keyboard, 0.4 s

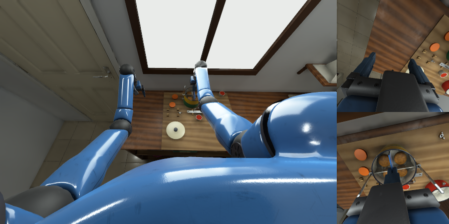R 216 723 631, 0 100 0, 100 0 0, 2. L -226 647 498, 0 100 0, 97 0 26, 94. Base. Camera 893, 0 87 49, 100 0 0

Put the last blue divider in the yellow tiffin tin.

R> f10 x2
